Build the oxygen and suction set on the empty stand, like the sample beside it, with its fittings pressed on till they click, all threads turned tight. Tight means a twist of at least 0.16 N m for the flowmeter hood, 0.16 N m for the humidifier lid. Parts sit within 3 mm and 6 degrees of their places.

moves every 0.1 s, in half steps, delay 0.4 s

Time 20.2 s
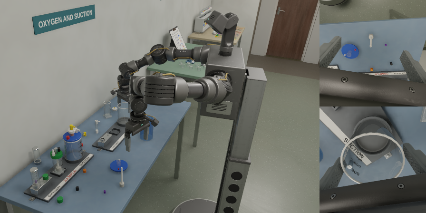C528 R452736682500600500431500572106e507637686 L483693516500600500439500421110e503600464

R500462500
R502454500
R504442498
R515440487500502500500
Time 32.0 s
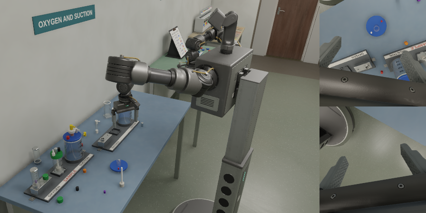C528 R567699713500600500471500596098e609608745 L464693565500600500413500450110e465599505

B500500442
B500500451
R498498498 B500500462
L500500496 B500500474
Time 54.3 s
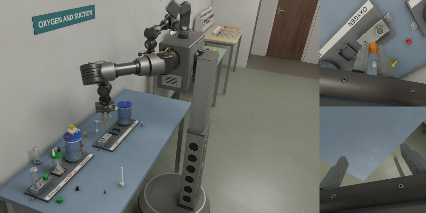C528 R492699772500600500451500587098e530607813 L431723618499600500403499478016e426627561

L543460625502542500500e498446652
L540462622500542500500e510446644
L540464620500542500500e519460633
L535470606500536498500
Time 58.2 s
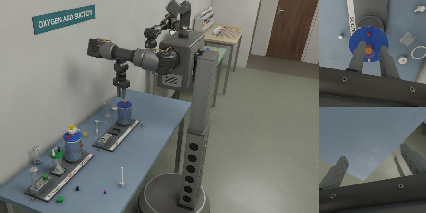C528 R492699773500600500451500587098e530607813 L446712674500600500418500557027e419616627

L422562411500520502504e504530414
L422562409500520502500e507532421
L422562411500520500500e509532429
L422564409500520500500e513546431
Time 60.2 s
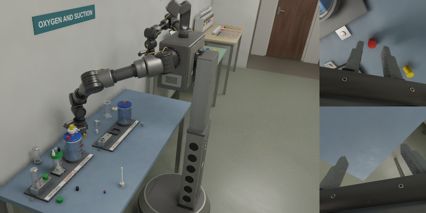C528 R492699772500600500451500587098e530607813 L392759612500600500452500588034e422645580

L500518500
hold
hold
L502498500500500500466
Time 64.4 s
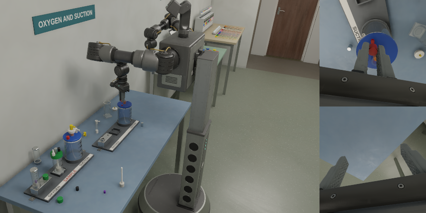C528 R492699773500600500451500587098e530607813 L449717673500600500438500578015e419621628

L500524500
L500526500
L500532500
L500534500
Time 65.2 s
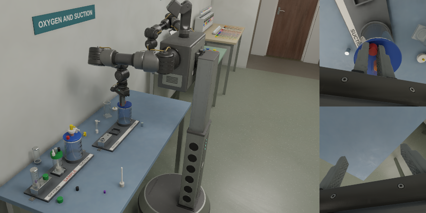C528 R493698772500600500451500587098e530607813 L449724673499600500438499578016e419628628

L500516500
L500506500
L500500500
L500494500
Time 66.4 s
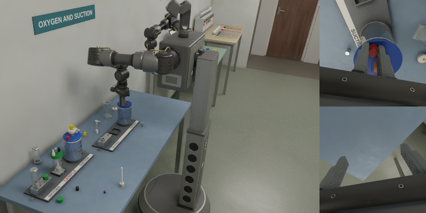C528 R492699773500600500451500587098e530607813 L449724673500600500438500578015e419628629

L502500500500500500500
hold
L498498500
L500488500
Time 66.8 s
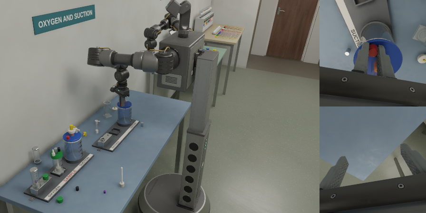C528 R492699773500600500451500587098e530607813 L448725673500600500437500578015e419628628

L500476498
L498464498
L496458500500502500500
L486452503500506500500
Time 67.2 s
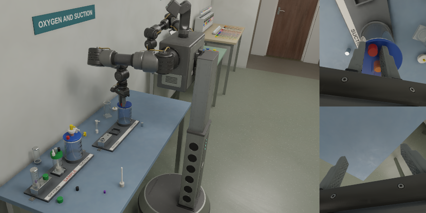C528 R492699773500600500451500587098e530607813 L449725673500600500437500578027e419628628

L472454506500510500500
L446478508500518500500
L425512511500528500504e497498484
L409550514500534500500e498520494
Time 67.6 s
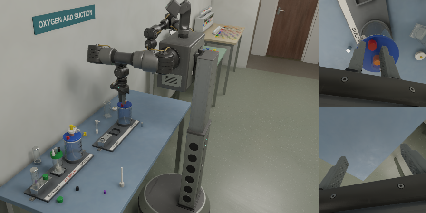C528 R492699772500600500451500587098e530607813 L448718673500600500438500578027e419623627

L405578516500536500506
L407596516500534500500
L411602514500534500500
L411604514500534502500
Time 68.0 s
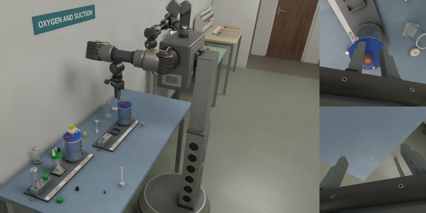C528 R492699773500600500451500587098e530607813 L439714675500600500448500585027e418618624

L415602514502532502500
L431596513502526502500
L447586510502520502500
L468564508500512502500
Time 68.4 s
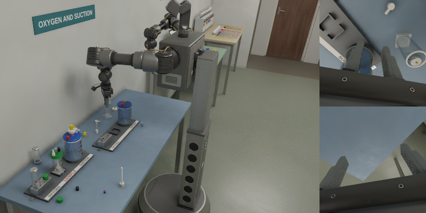C528 R492699773500600500451500587098e530606813 L420731678501600499470501595033e419629627

L484544505500506502500
L496522502
L500510500
hold
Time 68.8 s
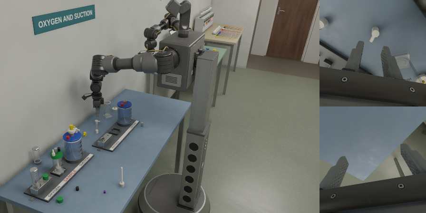C528 R492699773500600500451500587098e530606813 L405750680501600500489500599033e424643635

hold
hold
L500508498e496510494
L502518496e500516494
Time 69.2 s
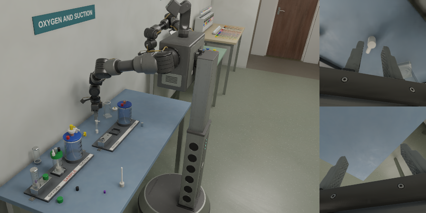C528 R492699773500600500451500587098e530606813 L403756681500600500492500600033e426648639

L502528496
L500528500
L502530500
L500522500
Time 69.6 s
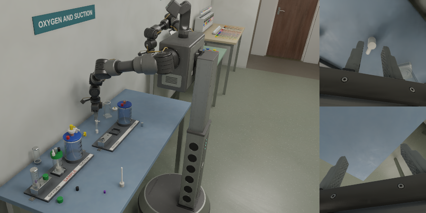C528 R492699773500600500451500587098e530607813 L403758680500600500492500600033e426648638

hold
L500504500
L500500500
L500500500500500500467
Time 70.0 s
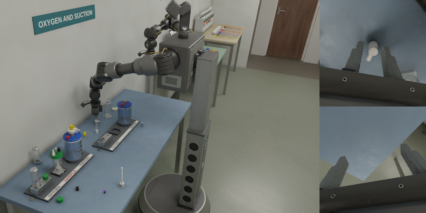C528 R492699773500600500451500587098e530607813 L403763680500600500491500600033e428653640

hold
hold
hold
hold
hold
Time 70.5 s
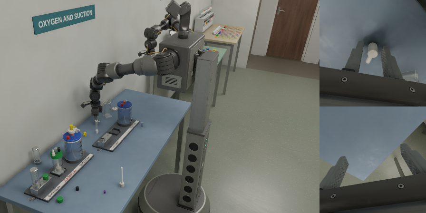C528 R492699772500600500451500587098e530607813 L403764680500600500492500600033e429655640

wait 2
L502486500
L506470502
L514440505
L525418508
L541400515
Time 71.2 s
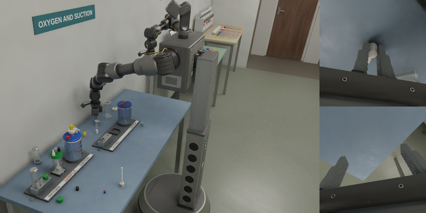C528 R492699773500600500451500587098e530607813 L403764680500600500492500600016e429655640

L557394520
L568394524
L570396521
L572396521
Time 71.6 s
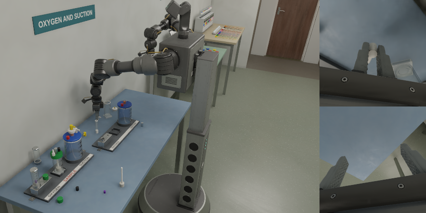C528 R492699773500600500451500587098e530607813 L405754681500600500492500600016e424646636

L573400517500504498500
L583404516500512498500
L593416514498518498500
L597440510498522498500
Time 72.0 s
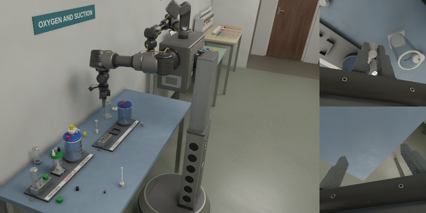C528 R492699773500600500451500587098e530607813 L418732686499600500492500600016e421631633

L597462508500526500500e519458537
L582490502500522498500e521464539
L564508500500518498500e518480535
L542520499500512498500e512508525
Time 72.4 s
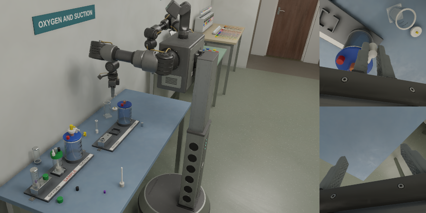C528 R492699772500600500451500587098e530607813 L434713689500600501498499600016e421619635

L526524498500508500500
L516522499
L510516499500502500500
L504508500
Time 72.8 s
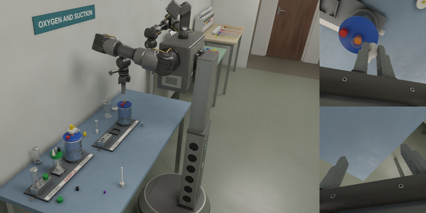C528 R492699773500600500451500587098e530607813 L451709690500600500514500599016e425612642

L502504500
hold
L500500500
hold
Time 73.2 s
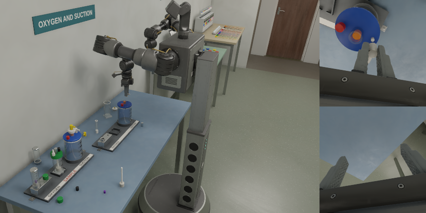C528 R492699773500600500451500587098e530607813 L455713690500600500518500598016e426615645

L498504500
L498512500
L500524500
L500534500
L500536498
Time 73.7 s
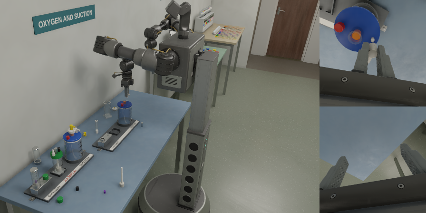C528 R492699773500600500451500587098e530607813 L455714690500600500518500598016e426616645

L498528500
L500524500
L500524500
L500524498
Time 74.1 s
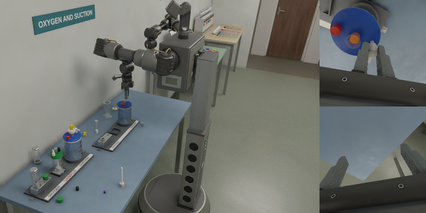C528 R492699773500600500451500587098e530607813 L455719690500600500518500598016e426620646

L500532498
L500536498
hold
hold
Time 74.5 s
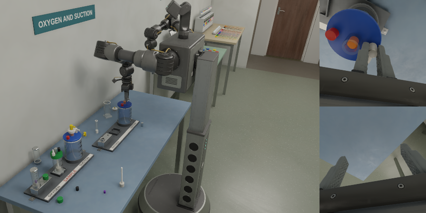C528 R492699772500600500451500587098e530607813 L455723690500600500518500598016e426623646

hold
hold
L498514496
L498502496498500498510
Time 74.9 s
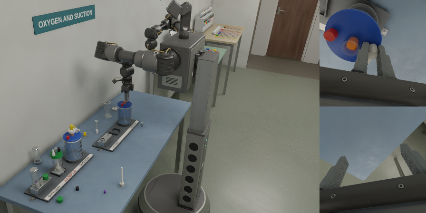C528 R493699772500600500451500587098e530607813 L455724690499600501518499598016e426625646

L500500498500500498506
hold
L502500498500500500500
L502496498
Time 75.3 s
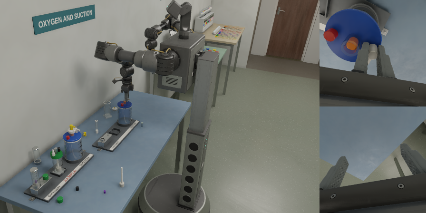C528 R493699772500600500451500587098e530607813 L455724690499600500518500598015e426625646

L500486500
L498474500
L498466500
L500468500
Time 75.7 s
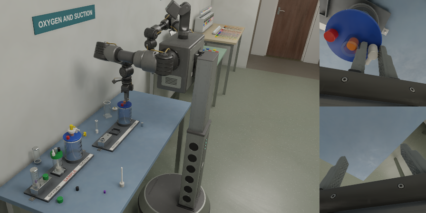C528 R492699773500600500451500587098e530607813 L455724690500600500518500598021e426625646

L502480500
hold
hold
L500500500500500500479
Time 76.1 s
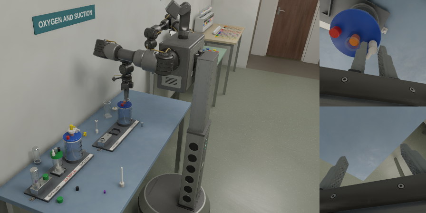C528 R492699773500600500451500587098e530607813 L454719690500600500518500598021e426621645

L500500500
hold
hold
hold
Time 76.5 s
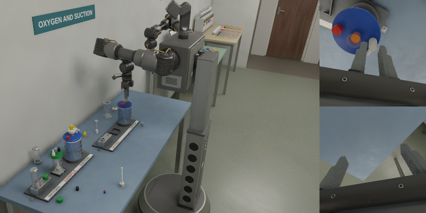C528 R492699773500600500451500587098e530607813 L455717690500600500518500598021e426619645

L500504500
L500510500
L500518500
L500522500e502510506
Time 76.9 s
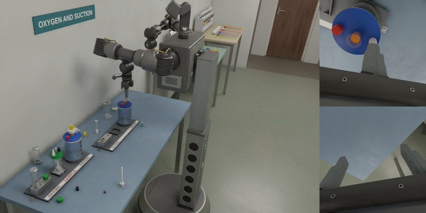C528 R492699773500600500451500587098e530607813 L455717690500600500518500598000e426619645

L500526498
L500532496
L500534496
hold
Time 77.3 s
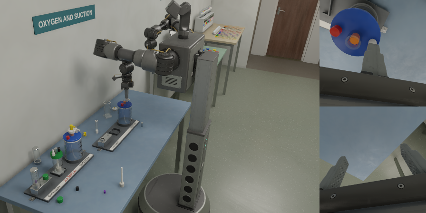C528 R492699773500600500451500587098e530607813 L455718690500600500518500598000e426620645

hold
hold
L498510498
L498490498498500498521
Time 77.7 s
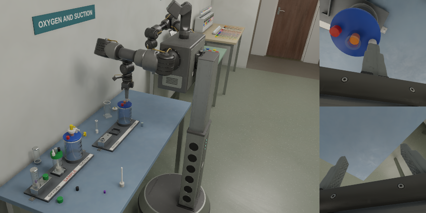C528 R493699772500600500451500587098e530607813 L455719690499600501518499598000e426620646

L498486498
hold
hold
R502500498 L504496498
R489508493 L500486494
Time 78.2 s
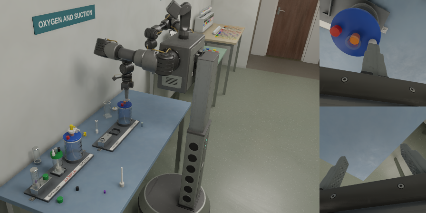C528 R492699773500600500451500587098e530607813 L455718690500600500518500598000e426620646

R475520486500500500497 L495472484
R452538473 L485460457
R433554458 L479456423
R416564448500500500491 L471466394
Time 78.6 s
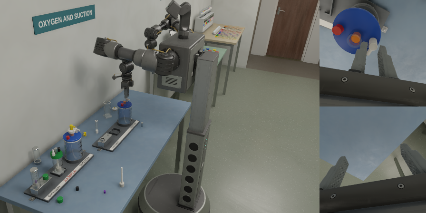C528 R492699772500600500451500587098e530607813 L455717690500600500518500598021e426618645

R408570440500500500481 L465478372e468472376
R406574440 L465486364e473478364
R408574442500502502490 L465484366e482482355
R408576444 L467484366e494488348
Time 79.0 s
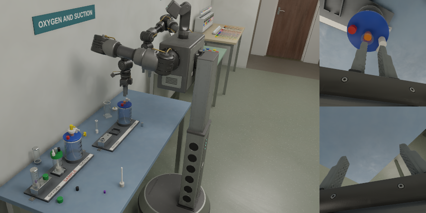C528 R484706768501600500451500587095e519611809 L453710682500600500518500598021e423613637

R408574444500500502494 L467484368e505490341
R406574442500500502500 L465486368e521492342
R406574442 L463486368e535496335
R406576444 L465486366e551502336
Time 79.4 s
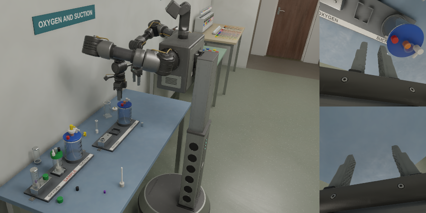C528 R465721756501600500451501587066e498621797 L446705655500600500518500598021e418608610

R408574446 L467484370e565506339
R421574453 L470486382e569510365
R439570464 L475490399e565514393
R463554480 L481492431e547510429
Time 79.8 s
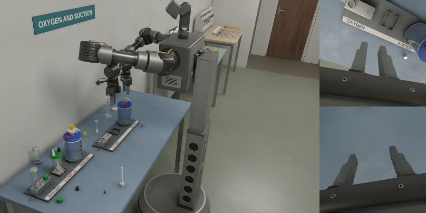C528 R446736744501600500452501588060e482634780 L439702628500600500518500598021e422607577

R479542491 L489494457e533506454
R490520501 L495496480
R498508502
hold
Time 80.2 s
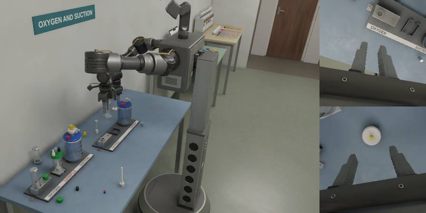C528 R430751734501600500452501588060e473646759 L433700604500600501518499598021e435608548

hold
hold
R500510500
R500520502
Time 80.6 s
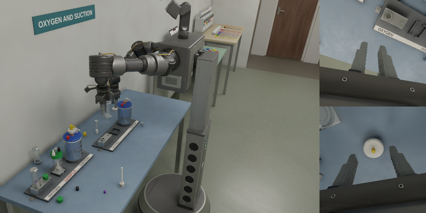C528 R428756733501600500452500588060e472650754 L431699598500600500518500598021e440610542

R500532502
R500536500
R502532498
R500522498
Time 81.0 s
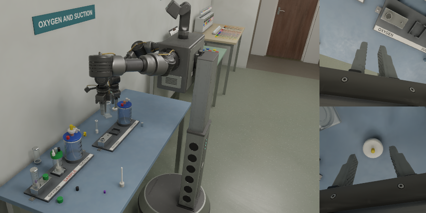C528 R428757733500600500452500588060e473651754 L431699598500600500518500598021e440610542

R500512500 L500498500
R500504502
hold
R502500500500500500460
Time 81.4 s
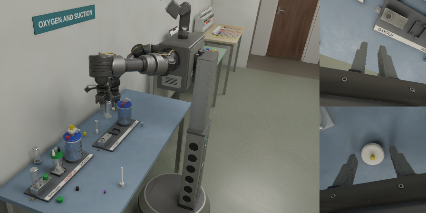C528 R428763733501600500452500588060e473656750 L431699598500600500518500598021e440609543

R500500500500500500460
R500500500500500500460
R500500500500500500460
R502500500500500500460
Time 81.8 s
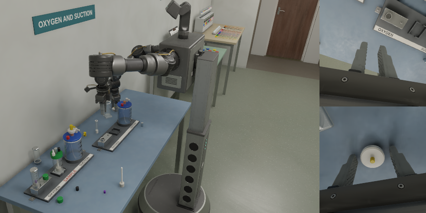C528 R428765733500600500452500588060e473657749 L431699598500600500518500598021e440609543

R500500500500500500490
R500500500500500500490
R500500500500500500490
hold
